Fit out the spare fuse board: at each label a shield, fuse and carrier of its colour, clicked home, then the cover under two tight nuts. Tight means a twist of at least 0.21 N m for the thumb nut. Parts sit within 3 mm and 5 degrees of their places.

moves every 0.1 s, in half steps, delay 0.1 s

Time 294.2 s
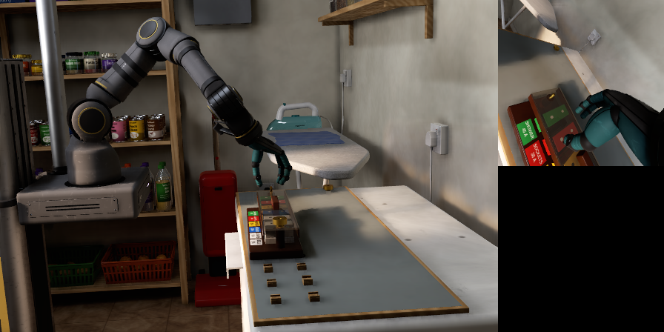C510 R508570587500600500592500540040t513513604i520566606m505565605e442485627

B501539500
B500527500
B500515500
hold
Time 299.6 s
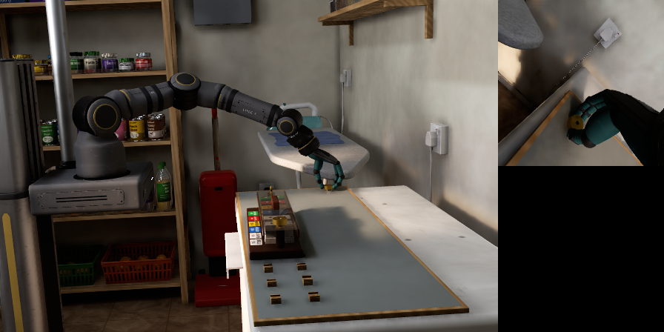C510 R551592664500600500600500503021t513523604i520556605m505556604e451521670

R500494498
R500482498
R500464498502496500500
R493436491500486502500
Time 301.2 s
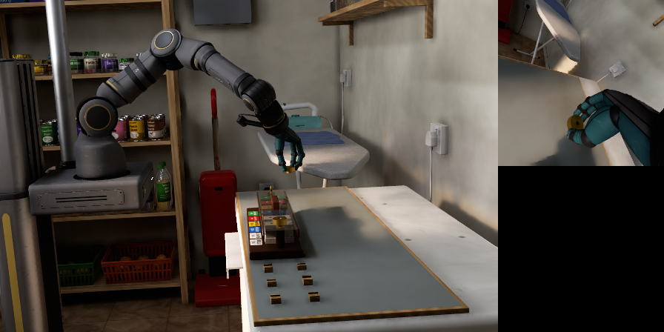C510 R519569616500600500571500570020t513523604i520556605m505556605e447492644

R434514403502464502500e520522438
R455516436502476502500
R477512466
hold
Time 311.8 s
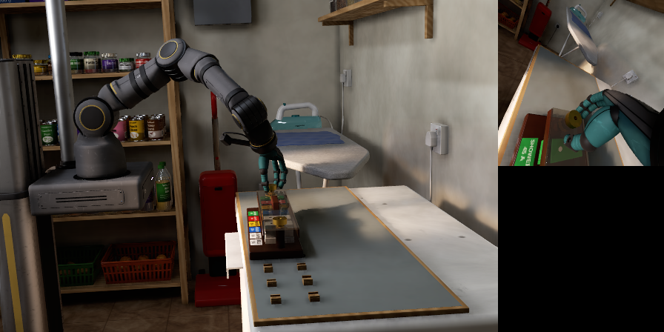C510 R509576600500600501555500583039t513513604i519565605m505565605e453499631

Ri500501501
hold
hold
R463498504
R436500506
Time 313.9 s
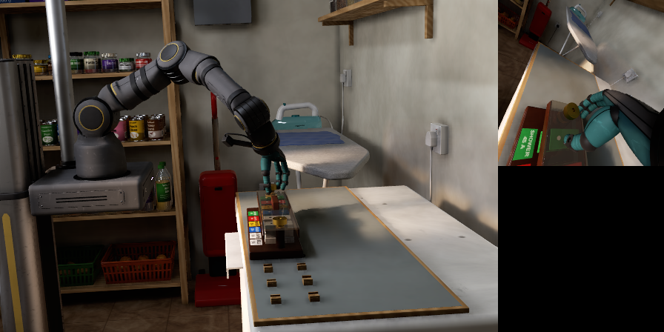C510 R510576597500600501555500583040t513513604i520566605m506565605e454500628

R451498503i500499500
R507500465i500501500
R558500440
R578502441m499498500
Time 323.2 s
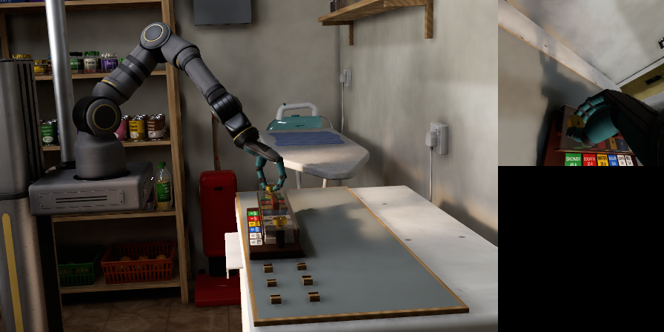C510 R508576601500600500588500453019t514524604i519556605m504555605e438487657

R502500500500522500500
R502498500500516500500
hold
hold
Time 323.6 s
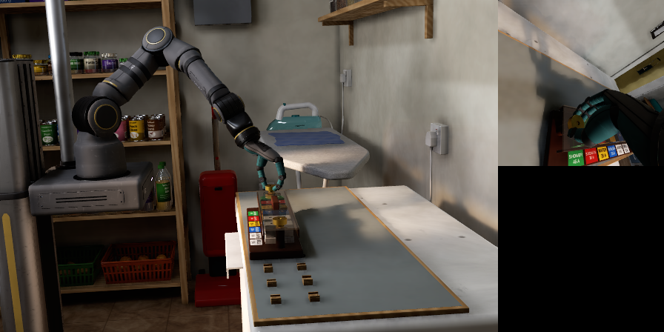C510 R509576601500600500582500443019t512524604i520555605m505556605e439489661

Rm500485494
R500500500500502500500
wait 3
R500498500t504515496i498492498m500492498
Rt501500500i500499500m500499500
R500496498t500499500i500501500m500501500
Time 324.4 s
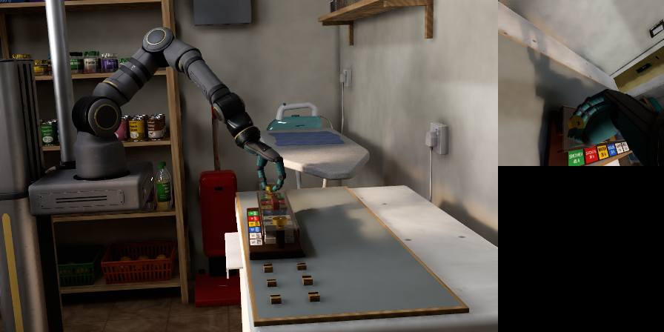C510 R509576601500600500582500442020t511523604i520555605m505557606e439490662

R500496498t500499500i500502500m500501500
Rt500499500i500502500m500502500
Rt501498500i500503500m500502500
Rt501491500i500508500m500509499
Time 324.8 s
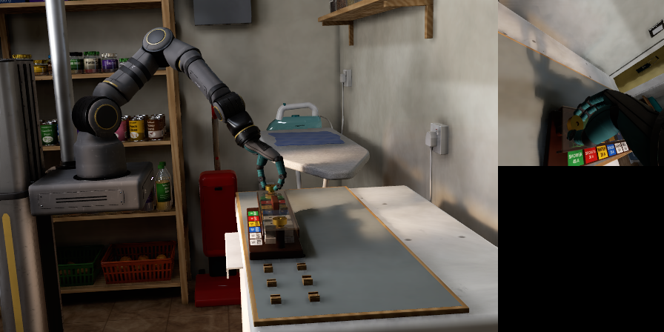C510 R509576601500600500582500442025t511521605i520558606m505559606e438490662

hold
Rt501493500m500505500
Rt501497500m500501500
R500500500500498500500
R500500500500484500500
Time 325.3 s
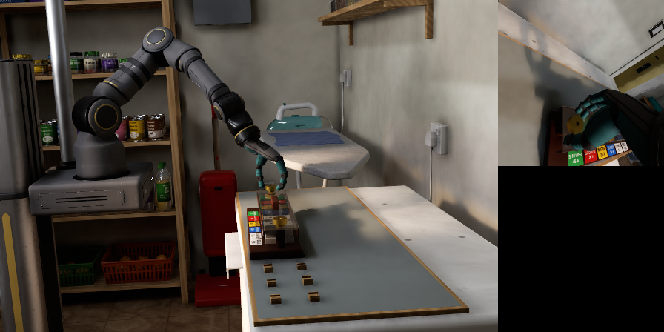C510 R509576601500600500581500442040t512513605i520565606m505566606e438490662

R500500498500462502500e497470453
R500500498500440502500t500501500
R501498496500424500500e505474430
R500496498500416498500
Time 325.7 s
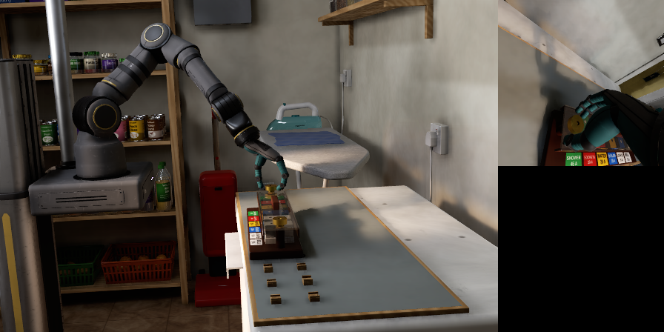C510 R508576601499600500590501456041t513512605i520565606m505566605e438486657

R502496498500412498500
R502498498500410498500
R501500496502410500500
R501500496502410500500e538528449
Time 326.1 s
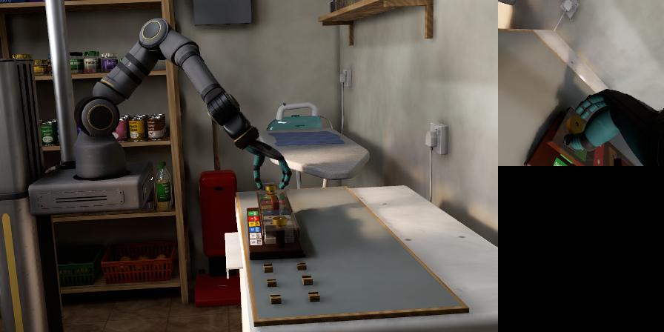C510 R509576601500600499600500501040t513513605i520565606m505566605e440485647

R501500496502410500500
R500500498502410500500
R498500498500412500500
R498502498500418500500
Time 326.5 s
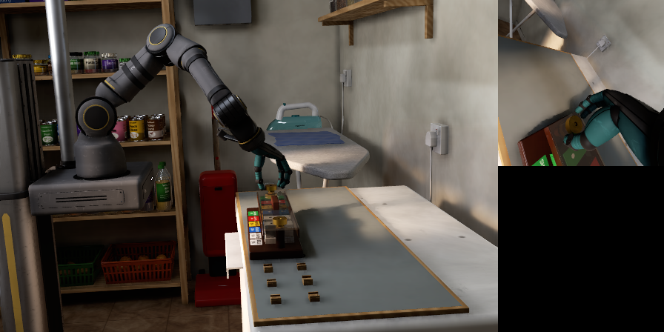C510 R509576600500600500587500549040t513513605i520565606m505566605e446490639

R498504498500428500500
R500504498502448500500e522534475
hold
hold
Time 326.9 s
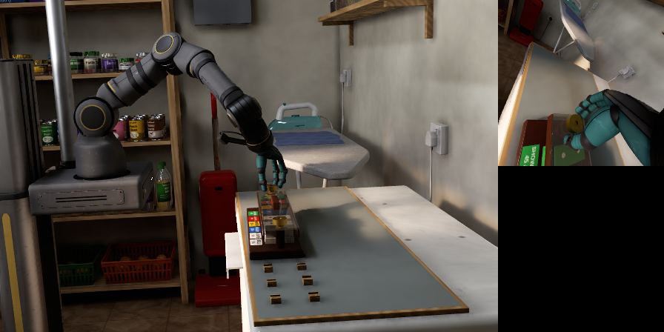C510 R509576600500600499562500578040t513513605i520565606m505566605e451495632

hold
hold
R500500500500500500500t500502500i500498500m500498500
Rt500505500i500494500m500495500
Rt500505500
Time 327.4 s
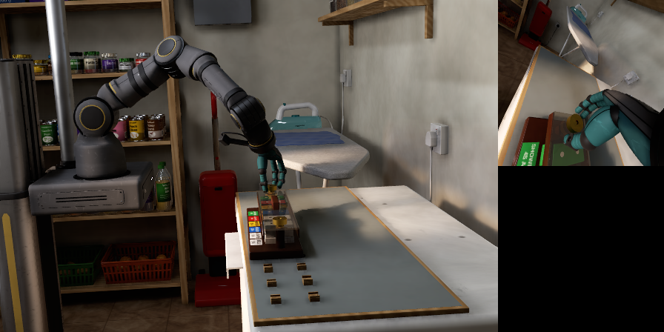C510 R509576600500600500555500583038t513514605i520565606m505565605e452497631

Rt500505500i500494500m500495500
Rt500505500i500494500m500495500
Rt500505500i500494500m500495500
Rt500505500i500494500m500495500
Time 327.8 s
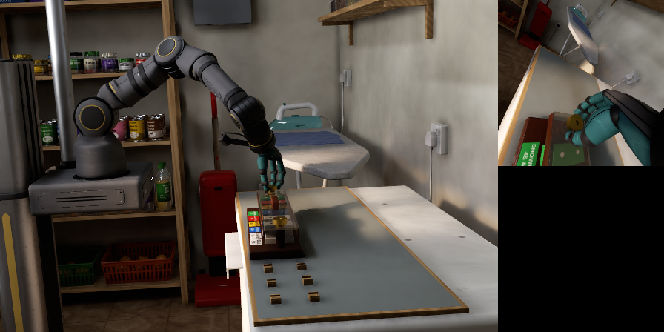C510 R509576600500600500555500583026t513520605i520558606m505559605e452497631

Rt500500499i500499500m500495500
Ri499500499m500495500
Rt500505499i499494499m500498499
Rt501517496i498489497m500494497
Rt502524493i498486496m500491495
hold
Rt502521493i498487496
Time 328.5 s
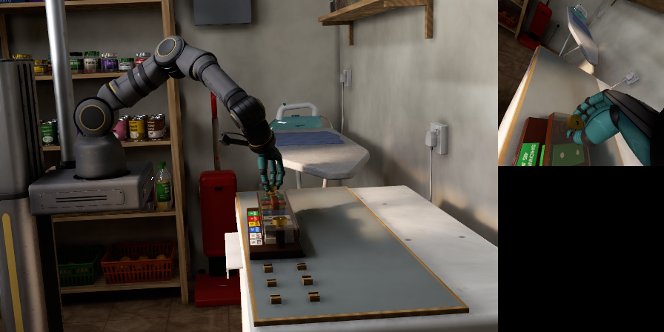C510 R509576600500600500555500583020t512523604i521555606m505555605e452497631

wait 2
R500498498500508500500
R498498500500518500500
R498498500500526500500
R498498500500530500500
R500498500500530500500
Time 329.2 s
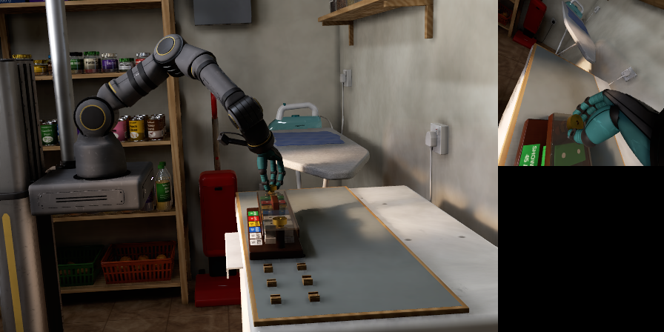C510 R509576600500600500561500579020t511523604i521555606m505555605e451495632

R500498498500530500500t505522493i497486496m500489496
R500498498500530500500t507524491i497485495m499487495
R500498498500530500500t508527489i497483494m499486494
R498498498500526500500t509529488
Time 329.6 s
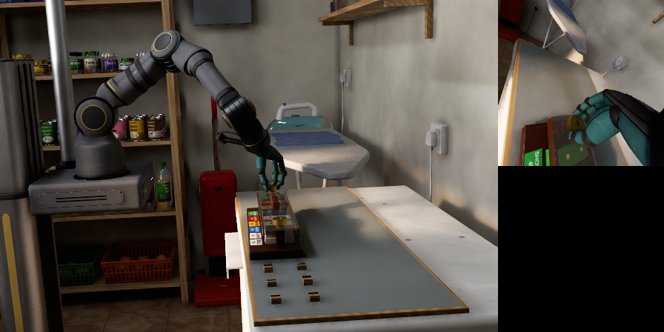C510 R509576600500600500573500568020t509523604i521555606m506555605e449493635

R498500500500520500500
R498498500500514500500i496482493
R498498502500510500500
R498498500498510500500
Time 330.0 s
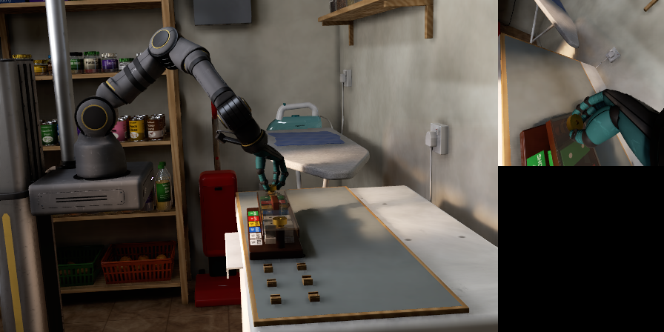C510 R509576600500600500581500558018t509524604i522555606m505554605e448491636

R498498502500512502500t511528488
R498498502500516502500
R498498502500522500500e493494517
R498498502500520500500t513528488
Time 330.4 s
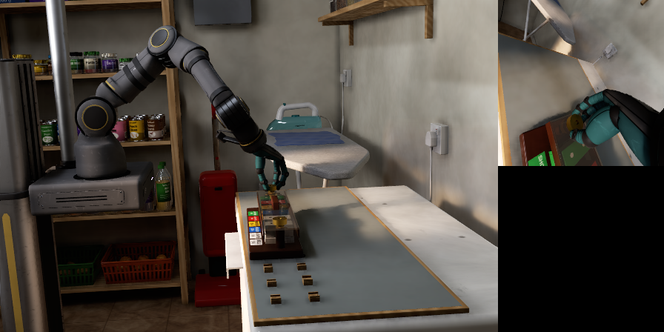C510 R509576600500600500585500553017t508524604i523554606m505554605e447490637

R498498502500518500500
R498498502500514500500
R498498502500512500500
R498498502500510500500t514528488i494481492
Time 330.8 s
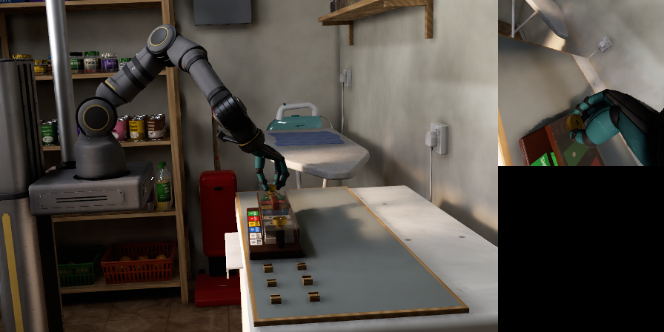C510 R509576600500600500590500544017t509524604i523554606m505554605e446489639

R500498500500500500500
hold
hold
hold
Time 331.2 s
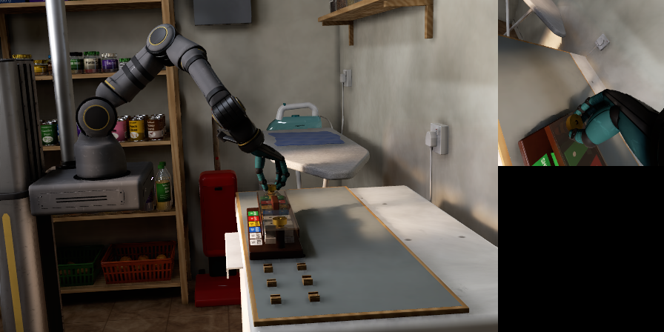C510 R509576600500600500591500542018t510524604i519556606m505553605e446489639

hold
R498498502t511525490i499483494m500490496
R498496502t505511497i500493498m500496498
Rt500499500i499500500m500501500
Ri499501500m500501500
R498496502t500498500i499501500m500501500
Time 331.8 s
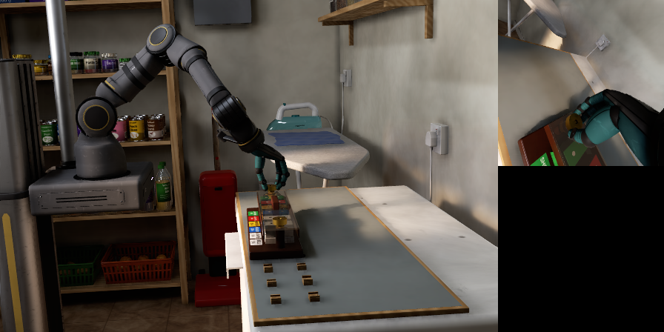C510 R509576600500600500590500543020t511523604i520557606m505554605e446489639

Rt501498500i499502500m500501500
Rt501495500i499504500m500504500
Rt501491500i500509499m500511500
R500498500t501492500i501507499m501512499
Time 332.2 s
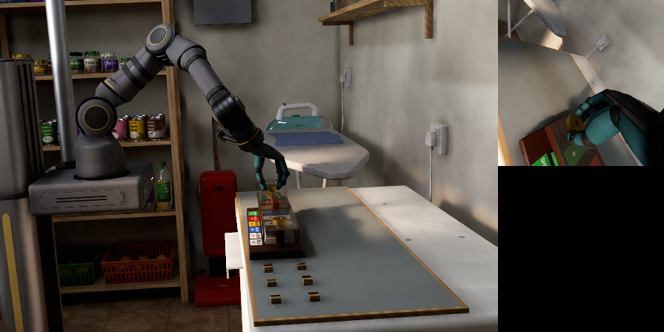C510 R508576600500600500590500543026t511520604i519560606m505557605e446489639

Rt501495500i501504499m501507500
Rm501501500
R500500500500486500500t501500500
R500500502500468500500
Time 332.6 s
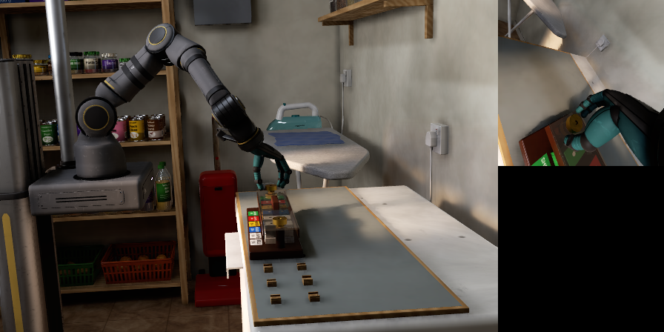C510 R508576600500600500590500543041t512513604i519566605m505567605e445489639

R500500502500448500500
R500500502500434500500
R500500502500430500500
R498504502500434500500
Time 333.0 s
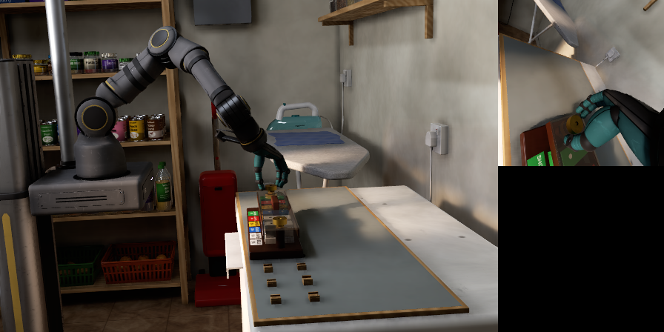C510 R508576600500600500579500562040t513513604i519566605m506566605e448491636

R498504502500452500500e521530481
R498502502500472500500
hold
hold
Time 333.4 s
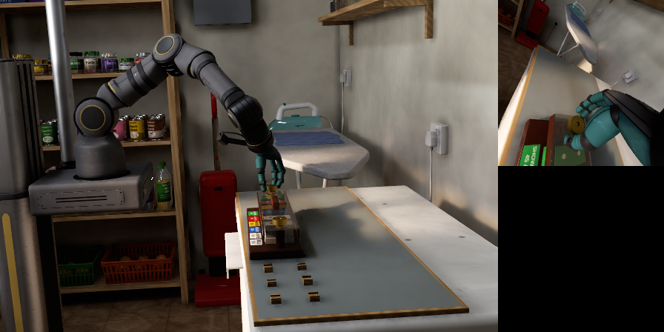C510 R508576601500600500556500583040t513513604i519566605m506566605e451496632

hold
R502500498t500501500i501499500m500499500
R504500499t500505500i501495500m500495500
hold
Ri500495500m500495500
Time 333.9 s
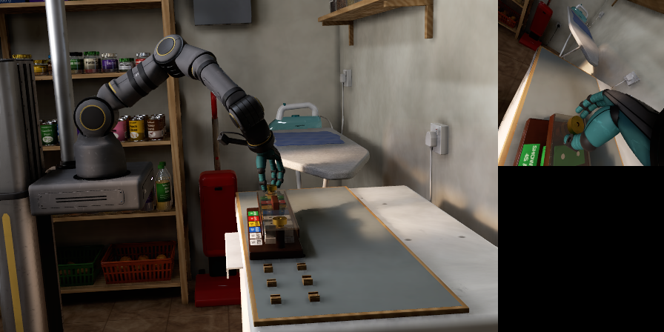C510 R508576601500600500555500583038t513514604i520565605m506565605e451496632

Rt500504500i500495500m500495500
Ri500495500m500495500
Rt500503500i500495500m500495500
Rt500504500i500495500m500495500
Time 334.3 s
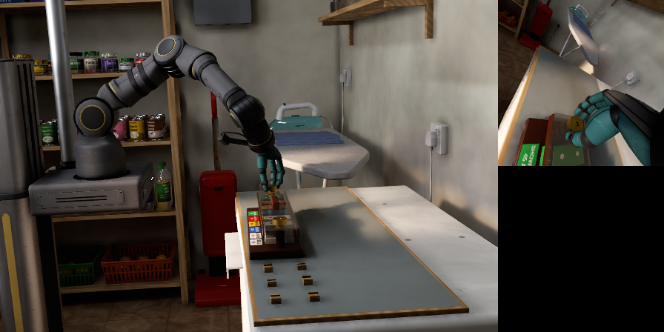C510 R509576601500600500555500583027t513519604i520558605m506558605e452496632

Rt500499500i500495500m500498500
Ri500495500m500501500
R500500498t500506499i499498499m500497499
Rt502519495i498493497m499491496
Rt502522494i498491497m499489496
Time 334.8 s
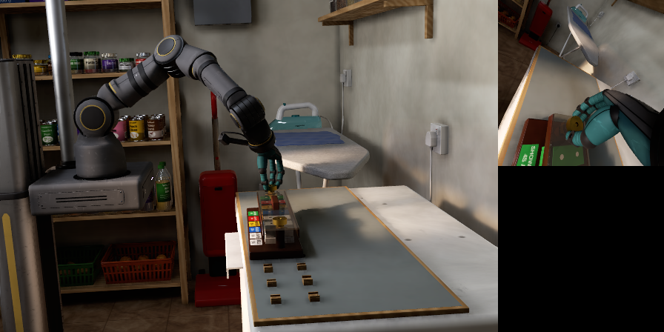C510 R509576601500600500555500583023t513520604i520554605m506556605e451496632

Rt501517495m499491496
R500500500500504500500t501519494i499490497m500490496
R500500500500514500500t501520494i498489496
R500498500500522500500m500489496
R500498498500526500500t501521493
